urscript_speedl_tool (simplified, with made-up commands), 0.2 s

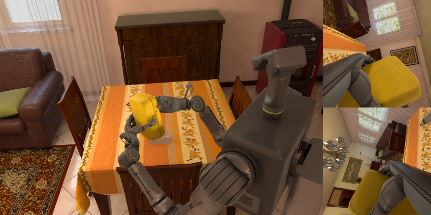R -101 735 1155, -81 -20 -56, -59 28 76, 114, tips 17 -22 143, 25 129 146, 5 131 146, -15 131 143, -34 128 119. L -130 782 1112, 64 -30 71, 65 -28 -71, 114, tips 16 29 137, 25 -138 138, 5 -138 141, -15 -138 136, -34 -140 109. Camera 1214, -3 55 84, 100 5 0

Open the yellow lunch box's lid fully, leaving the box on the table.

right: speedl(in_tool([0.000, 0.000, 0.000, 0.00, 0.00, 0.00]), a=5)
right: rq_move(0)
right: set_thumb([0.000, 0.000, 0.000])
right: set_index([0.000, 0.007, 0.001])
right: set_middle([0.000, 0.000, 0.000])
right: set_ring([0.000, -0.006, 0.002])
right: set_little([0.003, -0.005, 0.002])
left: speedl(in_tool([-0.002, -0.001, -0.005, 0.00, 0.00, 0.00]), a=5)
left: rq_move(0)
left: set_thumb([0.005, 0.013, -0.006])
left: set_index([0.000, -0.005, -0.004])
left: set_middle([0.000, -0.006, -0.004])
left: set_ring([0.000, -0.006, -0.004])
left: set_little([0.000, -0.006, -0.006])
